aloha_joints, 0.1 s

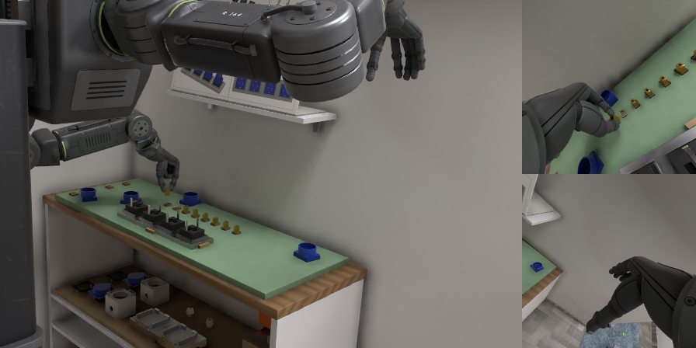R joints -61 81 87 125 85 -81 26, 400 -405 455, 0 0 -100, 100 0 0, 81, tips 13 -10 103, 18 89 104, 3 90 105, -11 90 102, -24 88 86. L joints -1 20 -5 105 12 -65 12, 484 260 82, 0 0 -100, -100 -3 0, 2, tips 13 -29 104, 14 -50 105, 6 -37 58, -8 -34 51, -18 -34 46. Torso joints 919. Base. Camera -501 -945 550, 72 64 -26, 68 -73 6
[-0.013, 0.341, -0.089, 1.827, 0.215, -1.129, 0.213, 0.03, 0.013, -0.029, 0.104, 0.014, -0.050, 0.105, 0.006, -0.037, 0.058, -0.008, -0.034, 0.051, -0.018, -0.034, 0.046, -1.063, 1.420, 1.527, 2.175, 1.486, -1.411, 0.460, 1.00, 0.013, -0.010, 0.103, 0.018, 0.089, 0.104, 0.003, 0.090, 0.105, -0.011, 0.090, 0.102, -0.024, 0.088, 0.086, 0.919, 0.000, 0.000, 0.000]

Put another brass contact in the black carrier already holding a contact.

[-0.183, 0.374, -0.037, 2.039, 0.222, -1.180, 0.242, 0.00, 0.014, -0.032, 0.103, 0.014, -0.047, 0.104, 0.005, -0.037, 0.058, -0.008, -0.034, 0.051, -0.018, -0.033, 0.046, -1.063, 1.420, 1.526, 2.174, 1.485, -1.411, 0.460, 1.00, 0.013, -0.010, 0.103, 0.018, 0.089, 0.104, 0.003, 0.090, 0.105, -0.011, 0.090, 0.102, -0.024, 0.088, 0.086, 0.919, 0.000, 0.000, 0.000]
